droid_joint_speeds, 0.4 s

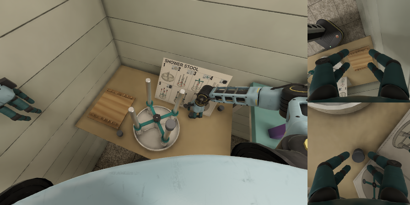R joints 61 59 -105 92 -110 52 -138, 401 -319 47, -1 0 -100, 100 0 -1, 40, tips 19 -28 131, 19 28 131, -19 28 131, -19 -29 131. L joints 73 93 -65 118 -85 96 65, 372 408 376, 1 0 -100, 76 65 0, 44, tips 19 30 131, 19 -30 131, -19 -30 131, -19 31 131. Torso joints 735. Base. Camera 119 -10 746, 49 -8 -87, -15 -99 0

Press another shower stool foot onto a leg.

[-0.11, -0.14, -0.01, -0.21, 0.00, -0.12, -0.03, 0.64, 0.000, 0.000, 0.000, 0.000, 0.000, 0.000, 0.000, 0.000, 0.000, 0.000, 0.000, 0.000, 0.00, 0.00, 0.00, 0.00, 0.00, 0.00, 0.00, 0.60, 0.000, 0.000, 0.000, 0.000, 0.000, 0.000, 0.000, 0.000, 0.000, 0.000, 0.000, 0.000, 0.000, 0.000, 0.000, 0.000]
